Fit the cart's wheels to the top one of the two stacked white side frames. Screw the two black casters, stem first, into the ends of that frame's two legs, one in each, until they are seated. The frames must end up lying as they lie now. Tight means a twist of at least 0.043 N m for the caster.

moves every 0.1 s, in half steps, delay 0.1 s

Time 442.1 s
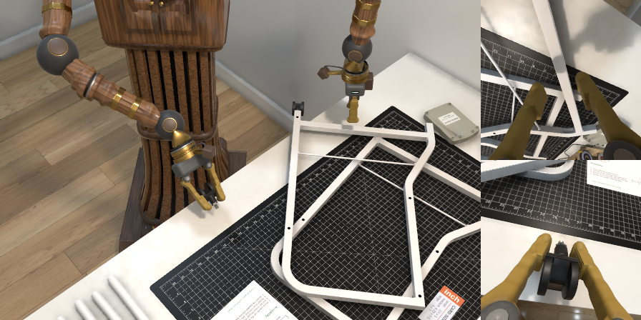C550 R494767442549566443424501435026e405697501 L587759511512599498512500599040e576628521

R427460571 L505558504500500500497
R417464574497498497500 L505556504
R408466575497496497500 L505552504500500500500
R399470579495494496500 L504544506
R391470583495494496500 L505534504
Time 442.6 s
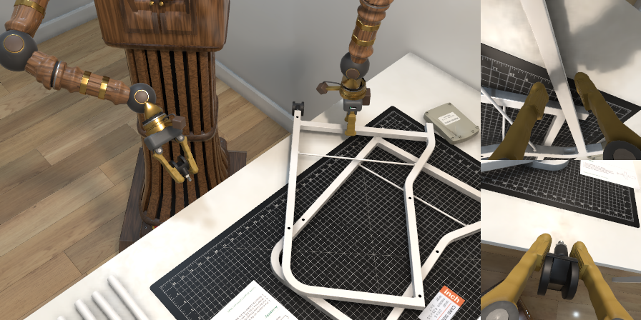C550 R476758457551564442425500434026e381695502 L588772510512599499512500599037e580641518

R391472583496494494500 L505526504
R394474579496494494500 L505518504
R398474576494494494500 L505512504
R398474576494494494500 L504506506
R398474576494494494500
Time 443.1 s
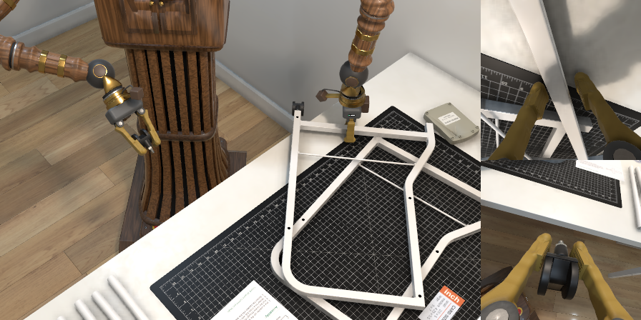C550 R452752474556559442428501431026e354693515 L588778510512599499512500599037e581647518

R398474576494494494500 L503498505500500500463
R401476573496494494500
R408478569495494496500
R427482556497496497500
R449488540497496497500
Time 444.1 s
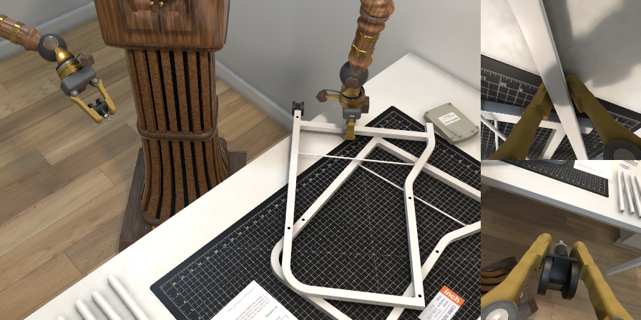C550 R425744492562553442431501427026e326683547 L588779510511599499512500599015e582648518

hold
R501502504
hold
hold
L503492505
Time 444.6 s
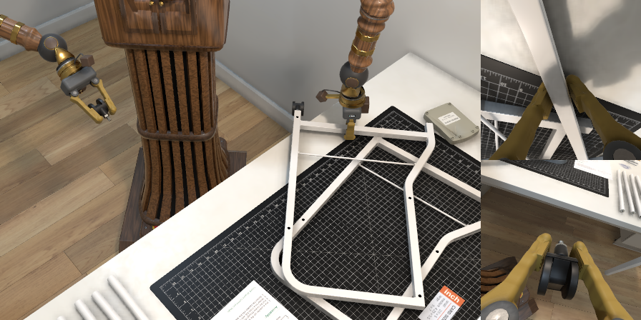C550 R426745492562553442431501427026e326683547 L588779510511599499512500599015e582648518

L503486503503500499500
L503478503
L501468504505500497500
L497454503509500497500
L491438501511498497500
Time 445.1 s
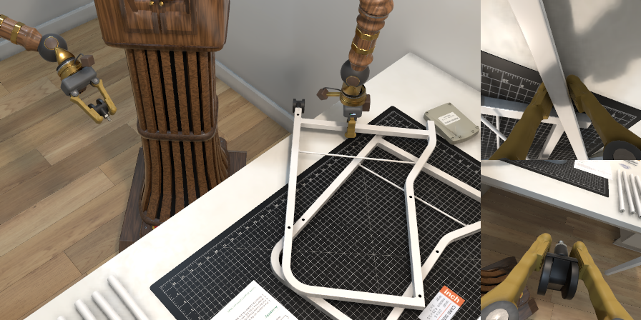C550 R426745492562553442431501427026e326683547 L588775510512599501512497599015e580646516

R498502506 L485424499513496498500
L477416499516494497500
L467416498518492497500
L459418497518490497500e344464424
R501500504 L452424493515488499500e341474434
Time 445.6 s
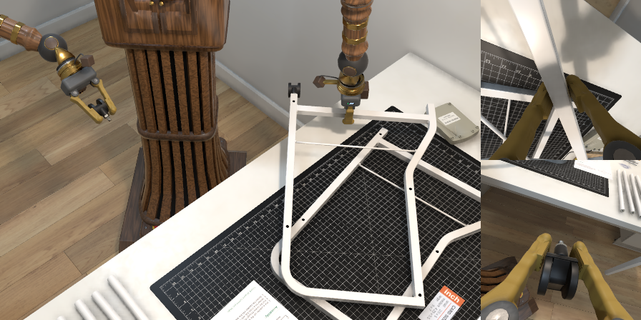C550 R425745492562553442431501427026e326683547 L583760509513598514508485599016e562632506

L448428492515486499500
L443434488513486500500
L439436487513484500500
L434440483513482500500
L431442480513482500500
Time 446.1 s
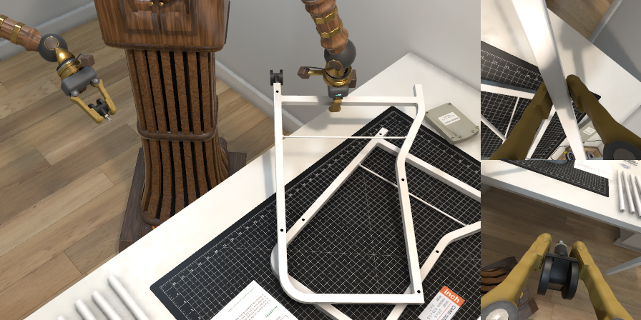C550 R426745492562553442431501427026e326683547 L571745506511596526497474596016e533624497

L428444477512482502500
L428446475510482501500
L429452473510482501500
L430458471508482502500
L427464466506480502500e446510506
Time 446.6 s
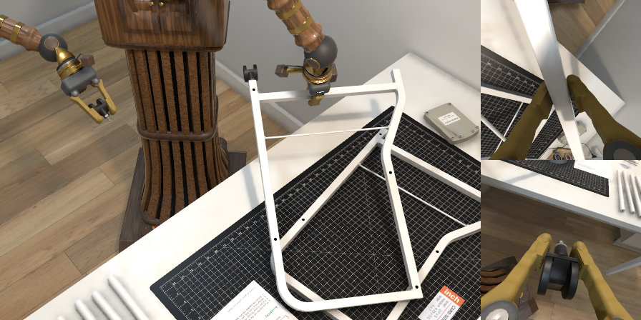C550 R426745492562553442431501427026e326683547 L554734500506593536483465592016e508623498

R501500504 L424470463506480502500e468502507
R511496506 L421474460504478501500e490496505
R525492506498498499500 L421478458503478503500e501496503
R551482506497498497500 L424484454501480503500e509500497
R570476506497496497500 L428488456501480503500e515506492
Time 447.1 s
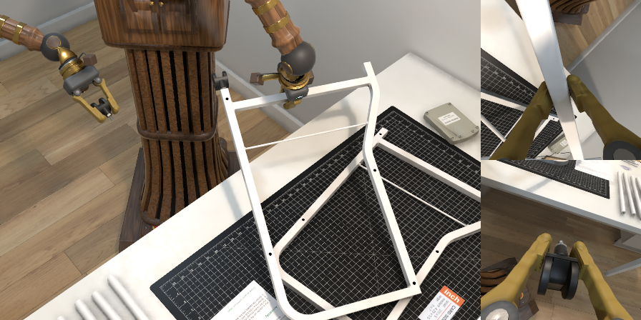C550 R429743493563552442432501427026e328685544 L536728490498591541467461586016e500618503

R585470509495496496500 L427492451499480502500e514514488
R590470508495496496500 L427494447499478502500e514520483
R589468510495496496500 L428496443497478501500e511528478
R585470509496496494500 L431496442497478501500e502538473
R586468507496494494500 L434496439497480501500e499546470
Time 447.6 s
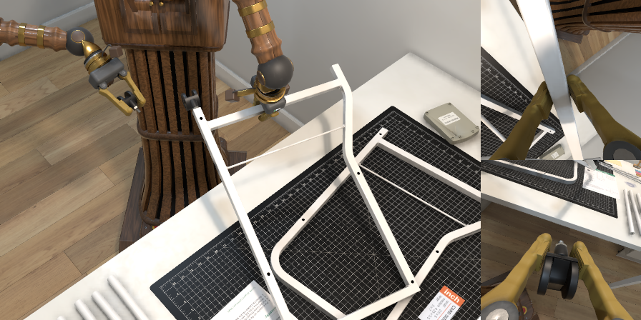C550 R447737493566549442434501425026e337691532 L521727479492591540455461580016e501617503

R590468508496494494500 L436496437497480501500e510548468
R592468509495494496500 L443496437499480502500e513552466
R594468509495496496500e583520439 L449496437499480502500e510558463
R592466507495496496500 L450496433499482502500e504566461
R592466509496496494500 L449496431497482501500
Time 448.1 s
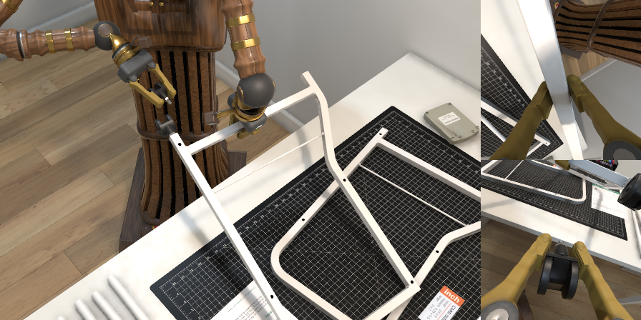C550 R467730494570544443437500423026e354698517 L508727464485591539443460572016e501622500

R592466509496496494500 L450496427497480501500
R592468509495496496500 L453496424498480499500
R586468507495496496500 L458496423498480499500
R577470504497496497500 L459496426497482501500
R562472503 L465496434499482502500
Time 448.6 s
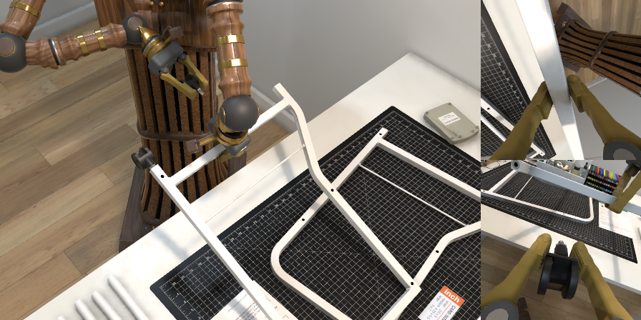C550 R487723495573540444439500421026e374701507 L497727447480591536432461562016e500632495

R552474500 L474498450499484502500
R549476499 L485500470502488501500
R549476499 L492500487502492501500
R547476498 L496498499
R544476500
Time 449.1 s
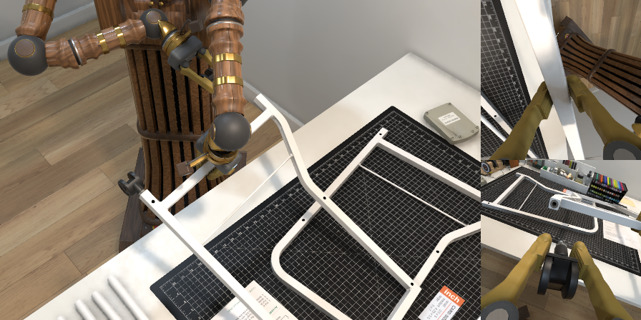C550 R499718494573539444439500420026e388699502 L492728435476591534427460555016e503645490

R535482501
R527486502
hold
hold
hold
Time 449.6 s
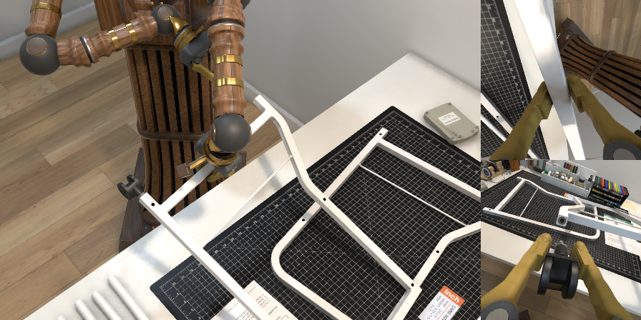C550 R505715493573539444439500420026e395697500 L491727434476591534427460555016e504646490

hold
hold
hold
R500498506 L502502528
hold
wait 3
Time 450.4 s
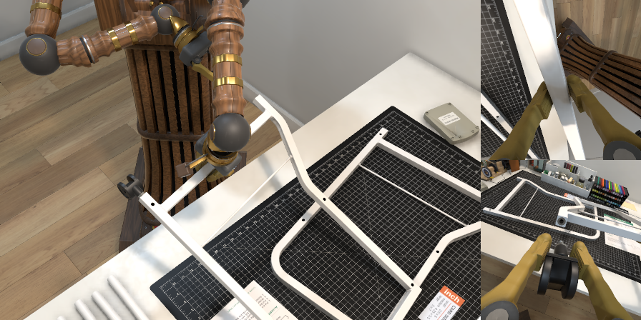C550 R505715493573539444439500420026e395697500 L491728434476591533427461556016e503645490

R509500499
R519500494497502501500
R529502488497504501500 L503502524
R534502486498504499500
R532502485500504500500
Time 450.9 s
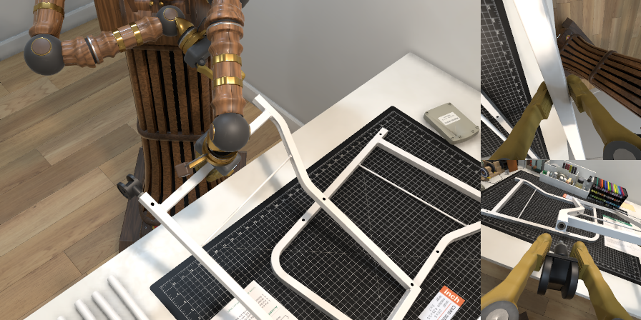C550 R508715491572539443438499421026e398696500 L491728434476591533427461556016e503645490

R525502487
R516500495500502500500
L504502527
hold
hold
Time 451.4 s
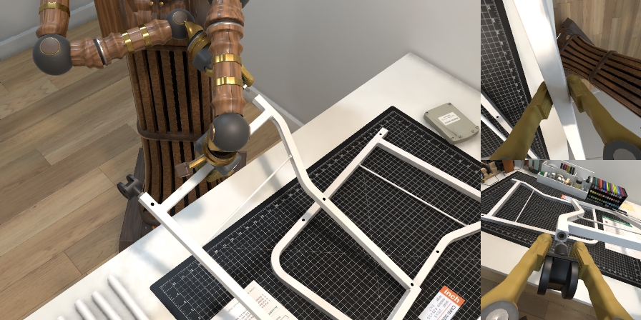C550 R513715488571539442437500422026e403696500 L491728434476591533427461556016e503645490

hold
R504502499498500499500
R509504497
R513506494
R514506494
R512506495
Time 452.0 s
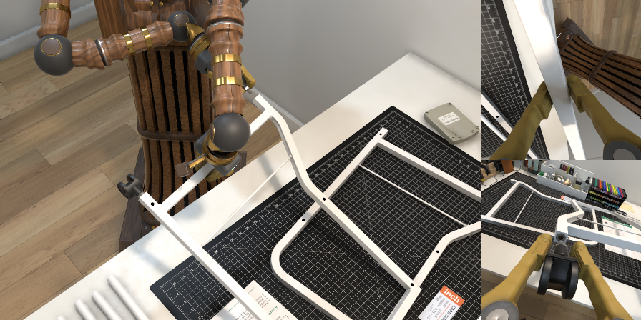C550 R514716487571538441437500423026e404697500 L491728434476591533427461556016e503645490

R509504497
hold
hold
hold
R501498504500502500500
hold
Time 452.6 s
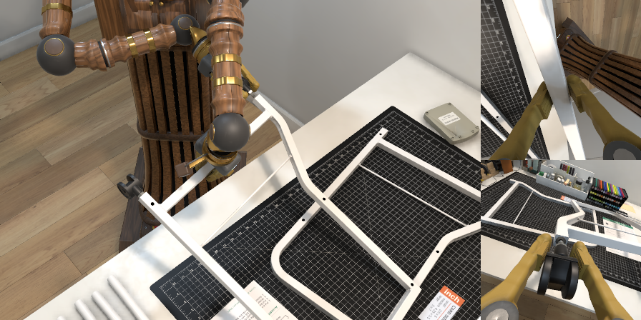C550 R516717485572538442437500422026e405697501 L491728434476591533427461556016e503645490

R503500503
hold
R504502501
hold
R504500501
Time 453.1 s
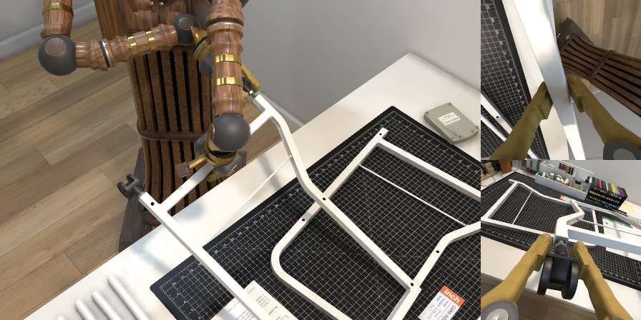C550 R516717485571538441436500423026e406697501 L491728434476591533427461556016e503645490

R503500503
R504500501
R504500501
hold
hold
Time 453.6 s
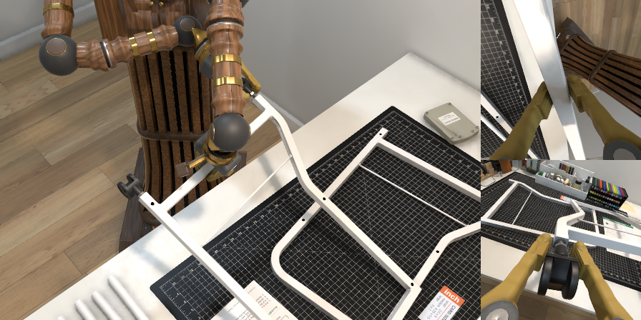C550 R517718484571538441436500423026e406697501 L491728435476591533427461556016e503645490

R499498504 L503500522
hold
hold
hold
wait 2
R498498506500502500518
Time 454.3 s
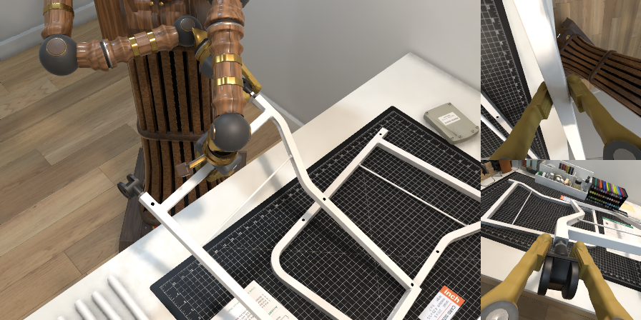C550 R517718484571538441436500423026e406697501 L491728434476591533427461556016e503645490

hold
hold
hold
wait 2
R501500504
hold
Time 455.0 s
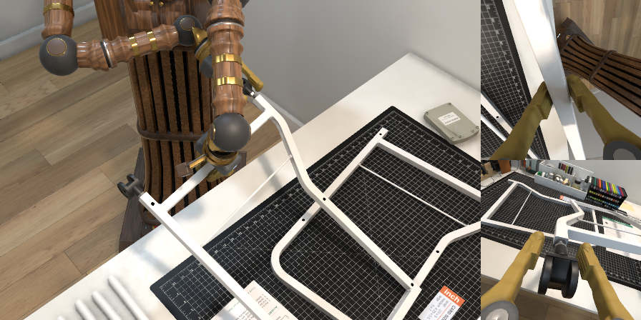C550 R517717485571538441436500423045e406697501 L491728434476591533427461556016e503645490

R501500503500500506500
R501498503506498519500
R504494501514498534504
R504492501519496546500
R505492504523496552505
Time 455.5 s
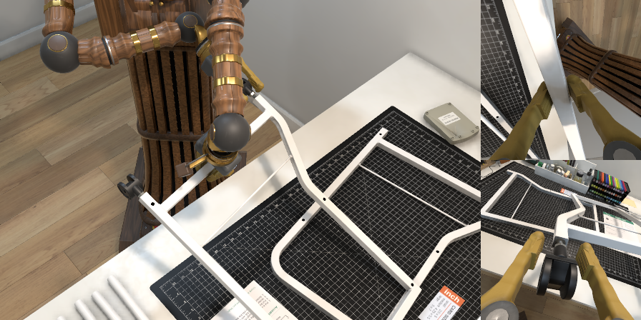C550 R517718484567547442436497423045e409692499 L491728434476591533427461556016e503645490

R503494505526498550500
R503492505530500537500
R501494504535506516500
R499498504539512496500
R497500503541516484500
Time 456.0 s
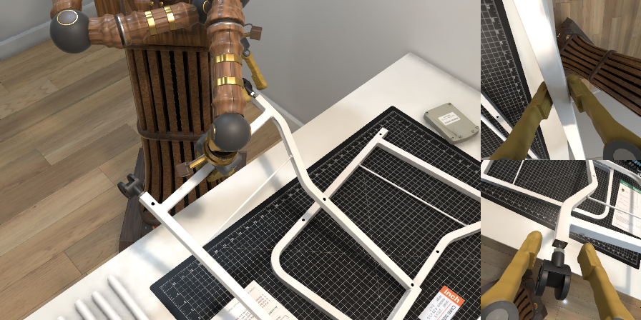C550 R518716484549576456439494421050e419677496 L491728434476591533427461556016e503645490

R497500503532514485495
R499500504509504497500
R500500506486494510494
R502500507471486518500
R502500507466484521496
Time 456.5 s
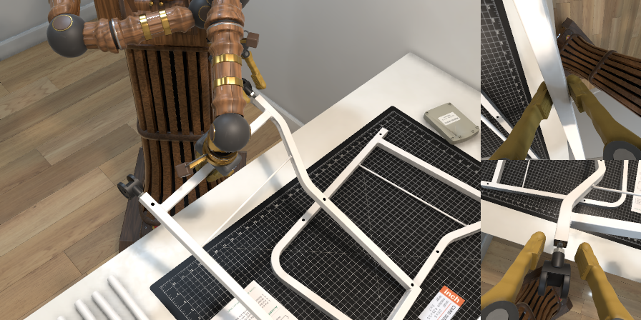C550 R518716483550579465434509426040e417679496 L491728434476591533427461556016e503645490

R500500506467484519500
R500500506474488515500e508490501
R498500506484492510500
hold
hold
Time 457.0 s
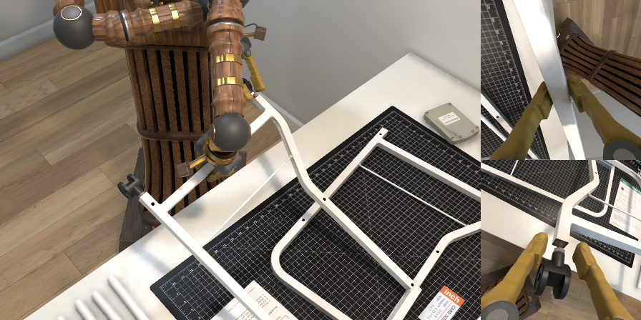C550 R518717484544577453442485420036e421674496 L491728434476591533427461556016e503645490

R501498504
hold
R501498504500500500486
R501500504
R501500504500500500474
hold
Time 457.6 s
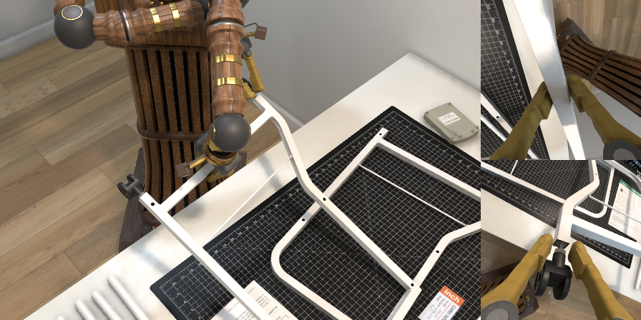C550 R518717484545576453443484419018e421674497 L491728434476591533427461556016e503645490

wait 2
R501500504499500502494
hold
R501502503508504496500
R502502501523512482500
R500502500540520469500
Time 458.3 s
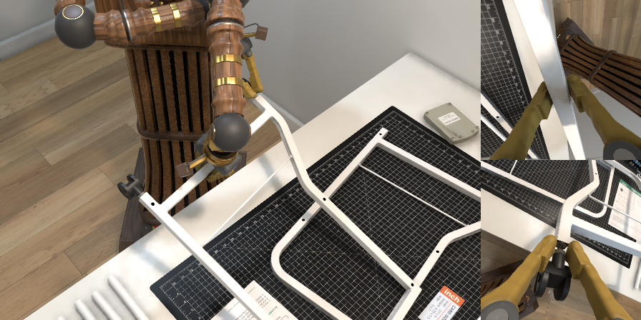C550 R518717484544577454442485420014e422674497 L491728434476591533427461556017e503645490

R500500500546526460500
R497500501549528459500 L502500526504498499500
R499500502549528459500
R497502501549528459500
R497502501549528459500e455576521
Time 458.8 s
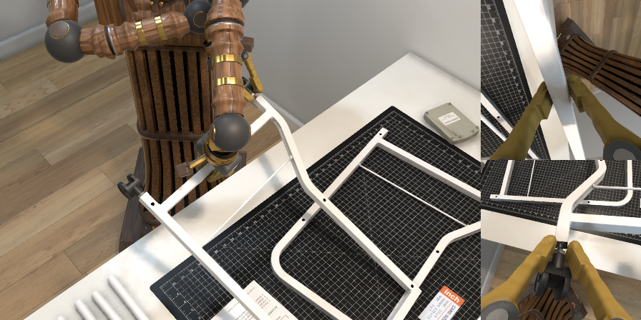C550 R518717483558576471431528434014e413686497 L491728434476591533427461556017e503645490

R497502501550528457500
R497502501551528458500
R499502504551528460500
R499502504551528460500
R499502504549528459500
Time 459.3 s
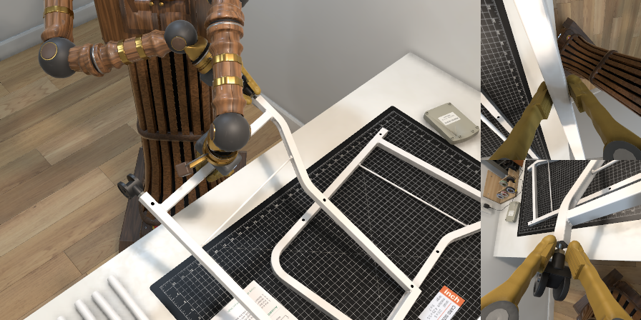C550 R518718483576563484436570468014e404702503 L491728434476591533427461556017e503645490

R499502504549528459500
R499504504549528459500
R498504506551528460500e492564556
R500504506551528460500
R500502506551528460500
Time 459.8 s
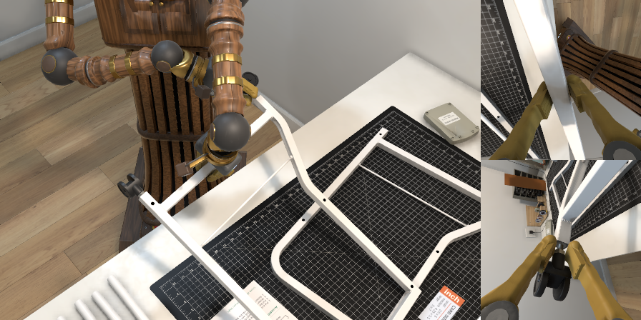C550 R517718482590542487460591511014e400717514 L491728434477591533427461556017e503645490

R500502506551528460500
R500502506551528460500
R500502506549528459500
R502502507549526459500
R502502507549526459500
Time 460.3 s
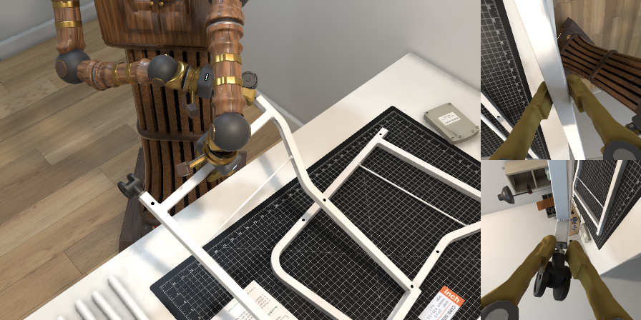C550 R517719483596518479495586551014e402732532 L491728434477591533427461556017e503645490

R502500507551526460500
R500500506545524466500
R501500504528516478500
hold
hold
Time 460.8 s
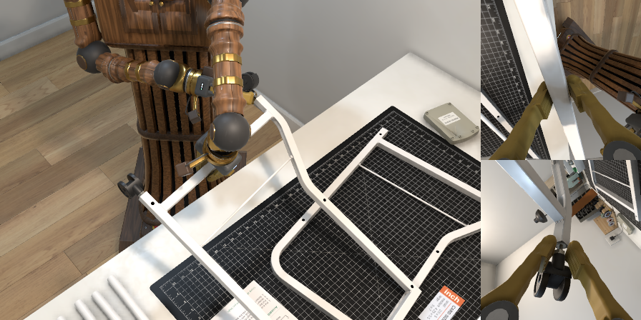C550 R518720483593501464528560575014e410740551 L492728434477591533427461556017e503645490

hold
hold
R499496504497500501500
R498494506497500503500
R496492505
R496492507
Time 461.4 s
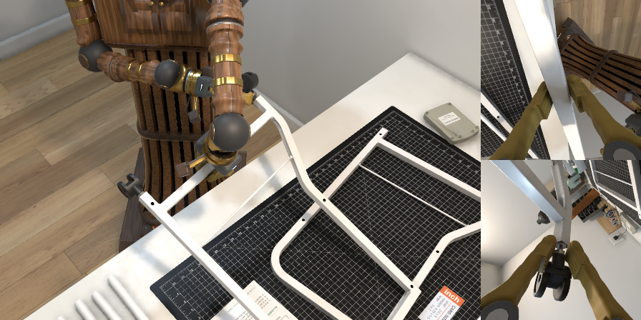C550 R517720483593501463529559575014e410740552 L491728434477591533427461556017e503645490

hold
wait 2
R498494508
R495494509
hold
hold
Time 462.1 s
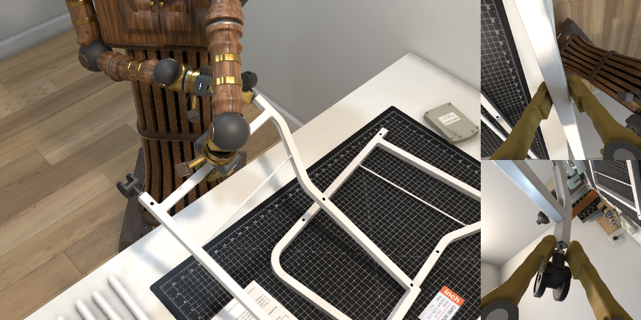C550 R516719483593502463529559575014e410740553 L491728434476591533427461556017e503645490

hold
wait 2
R504496508498498499500
R506496506499498497516
hold
hold
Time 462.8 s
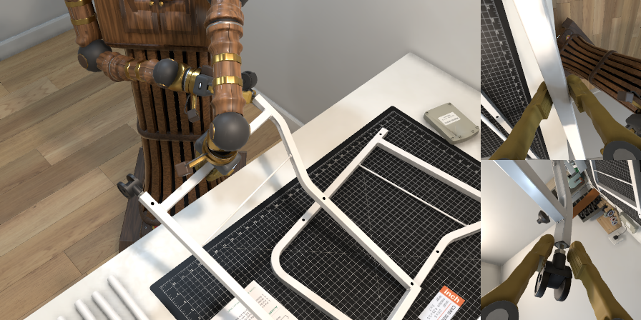C550 R517719484593501463529559575028e410740552 L491728435476591533427461556017e503645490

hold
R502496507494498504500
R502494507469484526500e470474419
R501492504440468548500
R499494502420456565500
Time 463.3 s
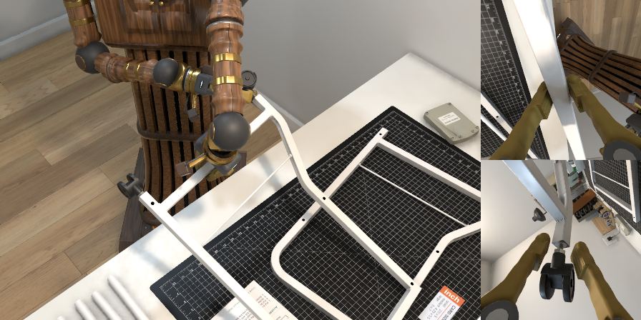C550 R517719484595505468520569570030e408739550 L491728435476591533427461556017e503645490

R497494501415452569500e449400326
R499494504414452571500
R500492506414452571500
R501492504414452571500
R500494506414452571500
